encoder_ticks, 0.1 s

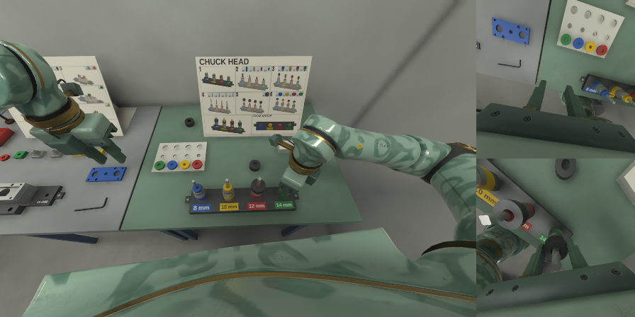R joints 55 49 -68 139 -160 129 168, 295 -180 105, 0 0 -100, 75 -66 0, 41. L joints 86 65 -73 127 134 -122 100, 373 275 216, 0 0 -100, -6 -100 0, 37. Torso joints 378. Base. Camera 122 -8 542, 54 -7 -84, -12 -99 0
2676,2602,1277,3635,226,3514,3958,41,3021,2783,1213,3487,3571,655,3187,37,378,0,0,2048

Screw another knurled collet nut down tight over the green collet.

2679,2601,1277,3636,227,3517,3958,56,3021,2783,1213,3487,3570,656,3187,37,378,0,0,2048
